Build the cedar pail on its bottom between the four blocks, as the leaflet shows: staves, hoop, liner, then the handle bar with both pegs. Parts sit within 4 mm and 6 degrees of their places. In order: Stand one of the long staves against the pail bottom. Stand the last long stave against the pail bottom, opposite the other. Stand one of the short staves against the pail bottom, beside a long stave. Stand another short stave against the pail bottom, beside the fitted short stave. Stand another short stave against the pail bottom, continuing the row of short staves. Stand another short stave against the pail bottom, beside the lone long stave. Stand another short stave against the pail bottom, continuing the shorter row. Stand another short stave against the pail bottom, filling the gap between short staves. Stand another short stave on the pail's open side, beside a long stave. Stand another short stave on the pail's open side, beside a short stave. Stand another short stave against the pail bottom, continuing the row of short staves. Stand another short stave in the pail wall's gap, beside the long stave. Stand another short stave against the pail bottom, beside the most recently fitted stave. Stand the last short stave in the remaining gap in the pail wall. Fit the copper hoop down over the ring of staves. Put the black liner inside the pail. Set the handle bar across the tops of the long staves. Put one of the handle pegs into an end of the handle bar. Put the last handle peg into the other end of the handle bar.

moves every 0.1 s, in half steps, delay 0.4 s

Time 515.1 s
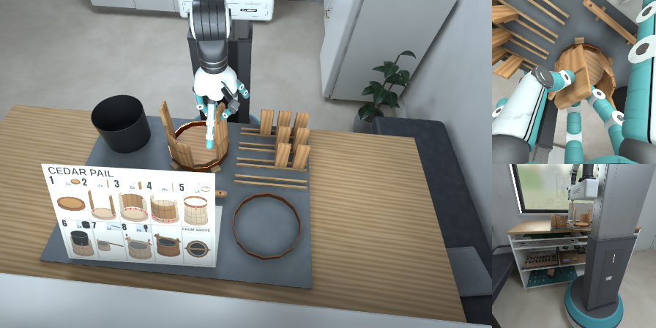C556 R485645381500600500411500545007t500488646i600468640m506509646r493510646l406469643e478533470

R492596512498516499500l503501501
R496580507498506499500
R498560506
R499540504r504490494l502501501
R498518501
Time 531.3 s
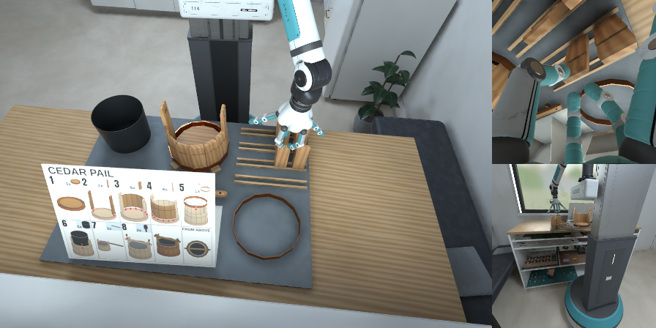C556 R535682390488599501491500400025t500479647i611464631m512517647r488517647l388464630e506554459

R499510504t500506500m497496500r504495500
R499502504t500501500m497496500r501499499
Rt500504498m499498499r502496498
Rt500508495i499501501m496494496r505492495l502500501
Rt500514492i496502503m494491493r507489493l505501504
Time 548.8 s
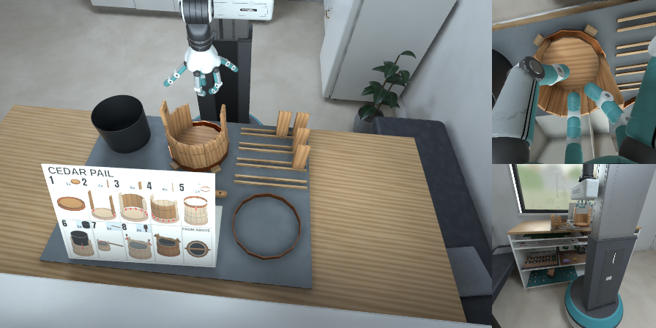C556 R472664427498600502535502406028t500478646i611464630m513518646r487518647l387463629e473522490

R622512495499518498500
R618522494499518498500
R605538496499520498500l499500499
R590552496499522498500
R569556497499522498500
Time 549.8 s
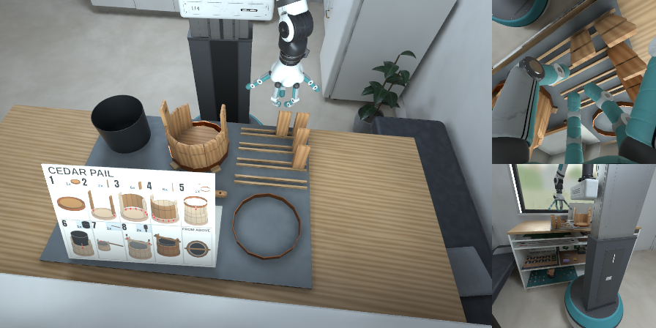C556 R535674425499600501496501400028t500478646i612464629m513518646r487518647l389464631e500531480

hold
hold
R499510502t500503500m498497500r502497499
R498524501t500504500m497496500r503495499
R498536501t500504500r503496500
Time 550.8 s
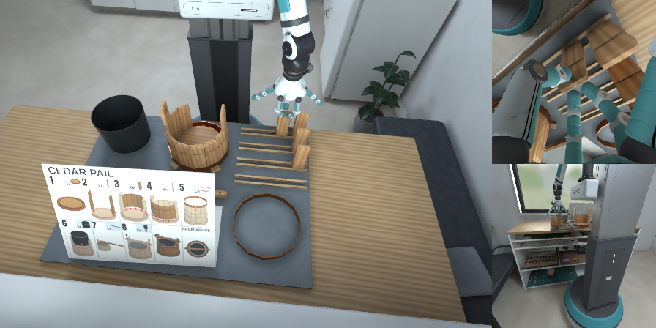C556 R538687424500600500490500400019t500482646i612464629m510514647r490514647l389464631e506539473

Rt500499500m499499500r502497500
Rt500504497i499500501m497496497r503496497l499500499
Rt500510494i495501504m495493494r505493494l502501502
R498498501t500514492i494502505m493490492r507491492l505502505
R498490501i494502505r506491494l507502506
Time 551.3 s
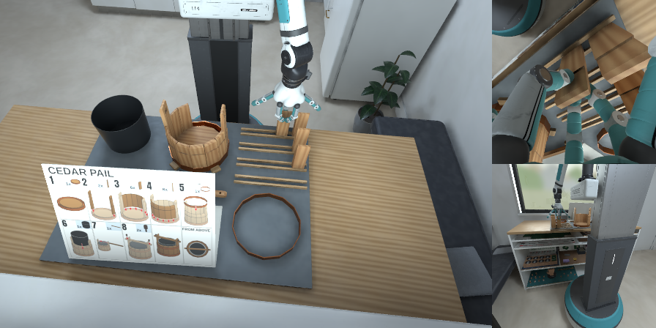C556 R538693424500600500490500400010t500486647i612464629m507510648r493511648l389464631e508543470

R495480503500498500500i494502505l507502506
R484468506500496500500i494502505l506502505
R470458510500496500500i494502504m494491494
R450454517500494500500i494502504l503501502
R429456524500492500500i494502504
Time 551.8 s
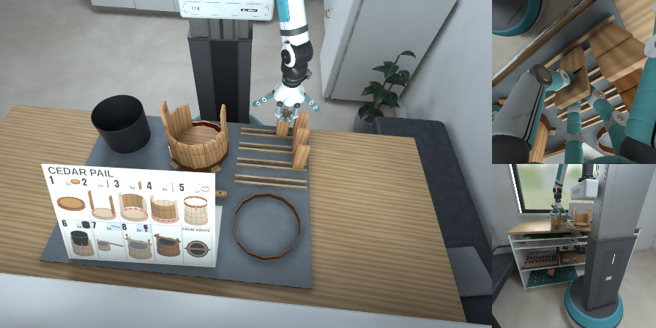C556 R538692424500600500490500400007t500487646i607465634m506509646r494509646l393466635e508543470

R406462530500492500500i493502504
R389470533500492500500i493502504
R378482534500492500500
R374492533500492500500i495502502
R371498530501494502500
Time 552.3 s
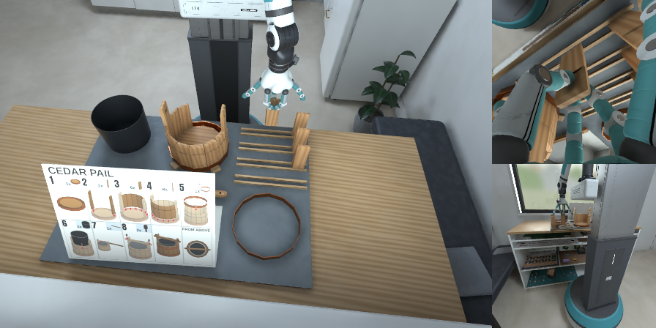C556 R525681428500600500496500400007t500487646i598468641m506509646r494509646l402468641e500534476

R371500524501494502500
R374504519499492502500
R380510512499492502500
R396512508499492502500
R414512503499492502500
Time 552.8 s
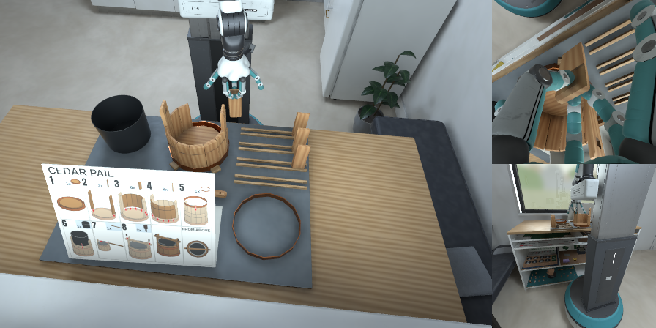C556 R491677436501600500503500400007t500487646i589471645m506509646r494509646l403469642e482525483

R437510501499492502500
R459510499501494502500
R479506500
hold
hold
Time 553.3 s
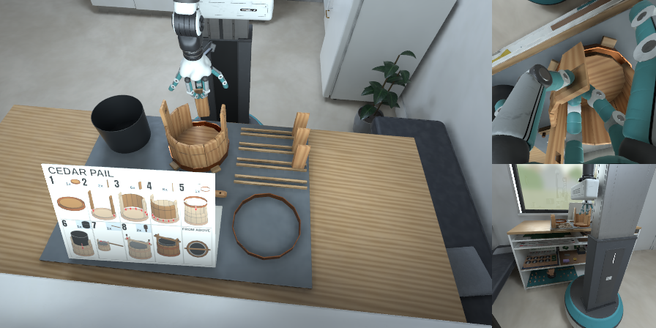C556 R464680438501600500510500401007t500487646i589471645m506509646r494509646l403469642e468525482

hold
R501498496499500502500r505492495
R503498488
R504500478
R503504474
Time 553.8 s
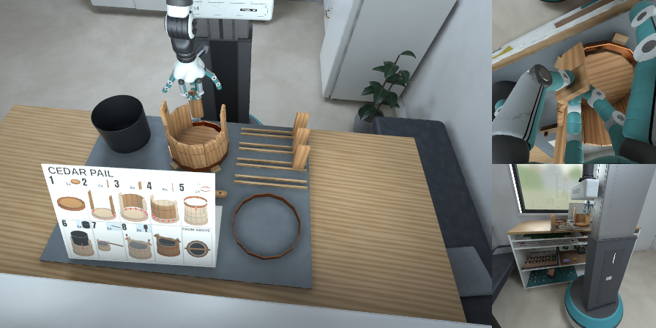C556 R459682438500600501513501401007t500487646i589471645m506509646r494509646l403469642e466527480

R501508482
R498512493
R496516499
R496520501
R498522501
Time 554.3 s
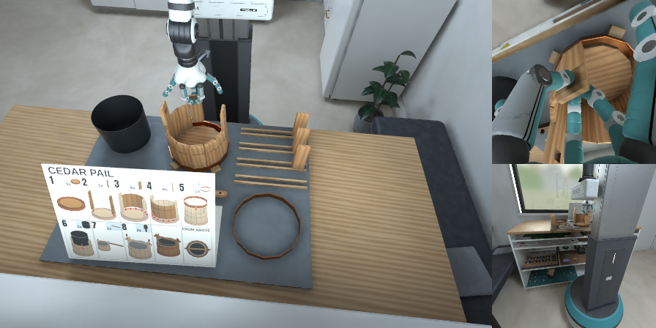C556 R460682433499600501513501401007t500487646i589471645m506509646r494509646l403469642e466528478

R498522501
R499516502
R499508504
R499504504
hold
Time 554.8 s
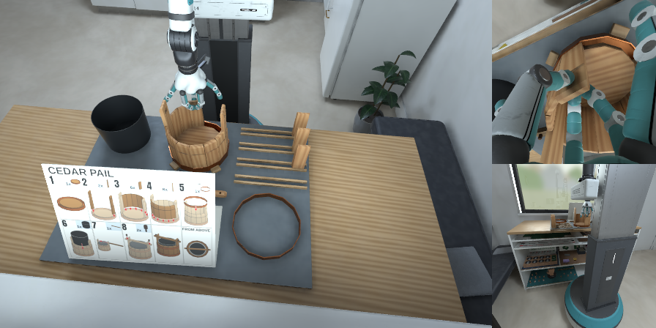C556 R459688432499600501513501401007t500487646i589471645m506509646r494509646l403469642e466532473

hold
Rt500510495m496493496r503494497l498499499
Rt500503498m499498499r501498499l499500500
Rt500499500m500501500r500501500
Rl501500501
R498498501t500499500m500501500r500501500
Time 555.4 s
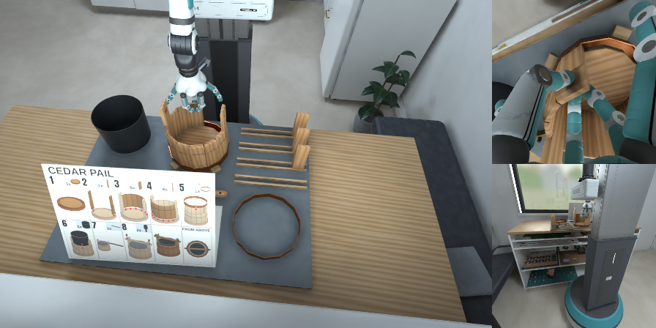C556 R459690432499600500513501401007t500487646i589471645m506509646r494509646l403469642e465533470

R498494501m500501499r499501499
R499486502t500497499i502499499m502502499r498502499l498500499
R501474502500502500500t500493500i509497496m505506500r495506500l494498496
R504454499t500493500i513496493l489497492
R509436496500502500500t500496501i513496492m504505501r496505501l491497493
R524422490499504498500i513496491l495498496
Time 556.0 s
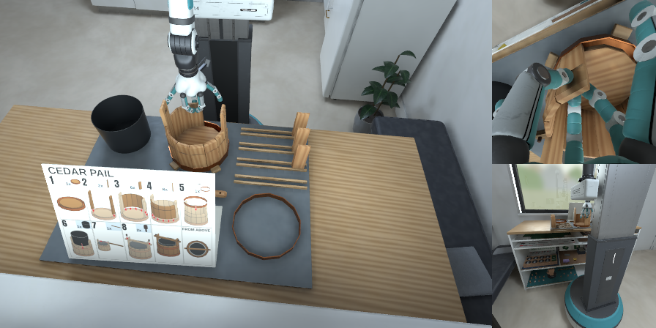C556 R459690432499600501513501401012t500485646i589471645m507511647r493511647l403469642e465533471

R538414482499506496500i511496492l495498496
R556418472501506496500i508497493l495498495
R572430464501506496500
R589448457499506496500i503499497l496499496
R601464450499506496500i502499498l498499498
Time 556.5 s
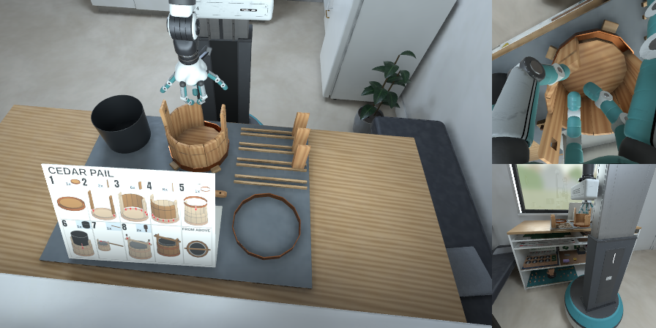C556 R461678431499600500511500401026t500478646i602467638m512517647r488517647l394466635e468525482

R608480447502506494500l495498495
R611492446500506494500i504499496
R611498444499504496500
R611500444499504496500l497499498
R611502444499506496500
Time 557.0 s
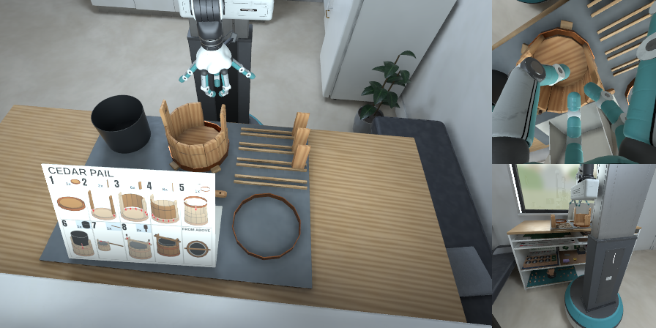C556 R484659420502600500505500400027t500478647i610464632m513517647r487518647l392465634e476522490

R611506444499506496500l496499497
R608518447500504494500
R601530450498506493500
R587548456498508493500
R572562464500506494500
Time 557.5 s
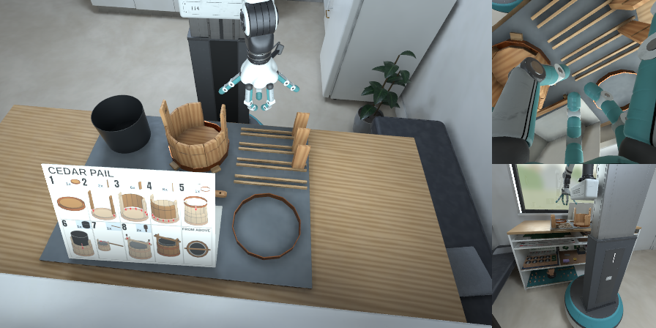C556 R516658404505600500499500400027t500478647i610464631m513517647r487518647l390464632e488529478

R553566473499506496500
R536562481497506495500
R520550489
R507538496499502498500
R502520501
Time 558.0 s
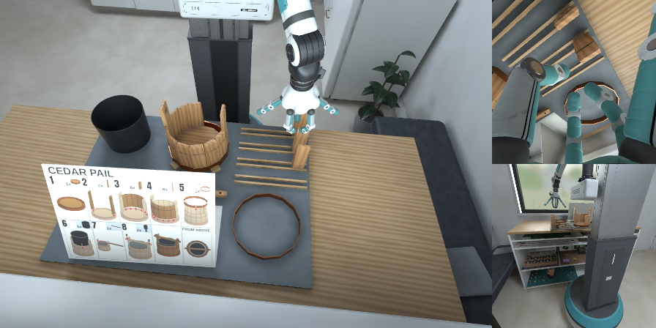C556 R543668391509600500494501400027t500478647i610464631m513517647r487518647l388464630e502544465

hold
hold
hold
R495508503t500502500i502499498m499498500r501498500l499500499
R495518503499500498500t500505500m497496500r503496500
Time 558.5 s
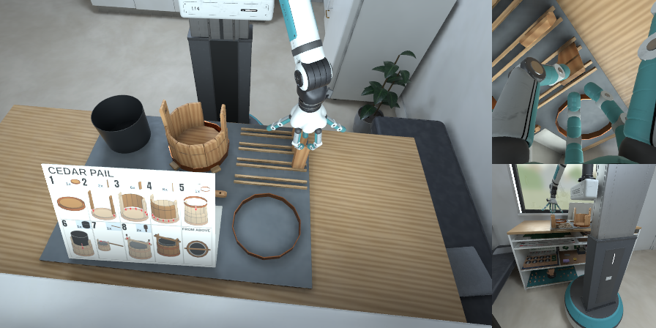C556 R550681388511599499490500400027t500478647i610464631m513517647r487518647l388464630e506553459

R497526503t500505500m497496500r503496500
R497526503t500505500m496495500r503495500
R498524501t500505500m496495500r503495500
R498520501t500505500m496495500r504495500
R499510502t500505500m496495500r504495500
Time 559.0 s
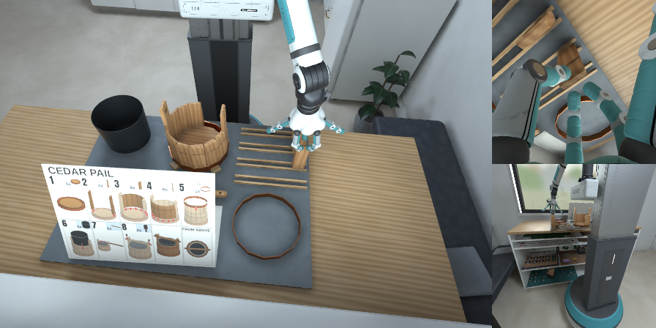C556 R549683388512599499490500400024t500480647i611464631m512516647r488516647l388464630e506554458

Rt500501499m499498499r502498499
Rt500506496i501500499m497495496r503495496l499500499
R497498503t500511493i498501502m495492493r505492493l502501502
Rt500514492i495502504m493490493r507490493l505501505
Ri493502506l507502506
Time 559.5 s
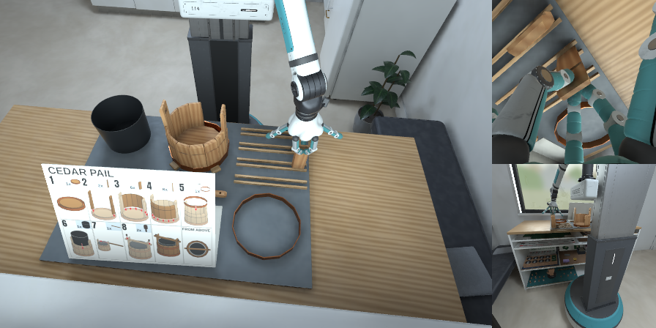C556 R549689388512599499491500400010t500486648i611464631m507510648r493510648l389464631e507558456

R498490501i493502505r506491494l507502505
R498480501500502500500i494502505l506502505
R497462503500506500500i495502504l505502504
R492444506500510500500i495502504l505502504
R481428515501518502500i498501501r505490494l502501501
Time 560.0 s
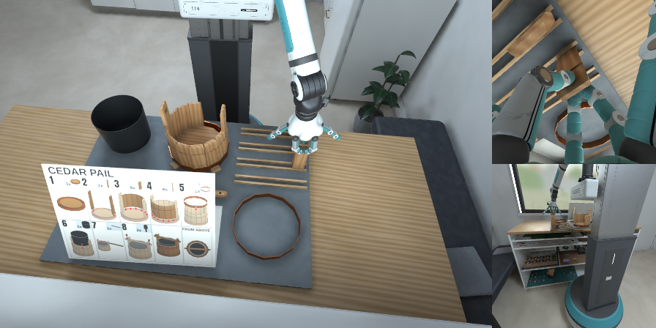C556 R549689388512599499491500400008t500487646i606466635m506509646r493510646l394465635e507558456

R469420522501526502500
R453420533500534500500
R436426544502538501500i497501501m495490494
R420442554501540502500i495501503l496498497
R410460562501540502500i494502503
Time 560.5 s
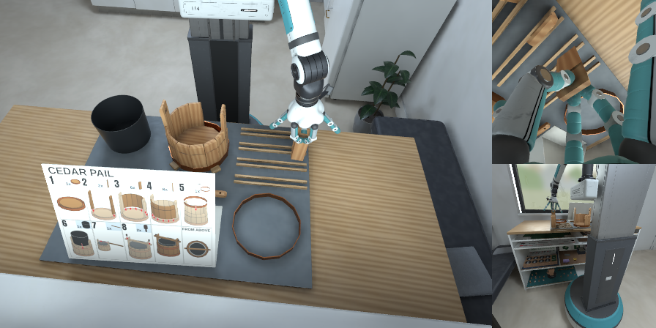C556 R547675390511599498479500402008t500487646i598468641m506509646r493509646l402469642e505550461

R400478567501538502500i495502503
R396488568499536502500
R395494570500536500500i497501501
R398498569500536500500
R406508554500536500500
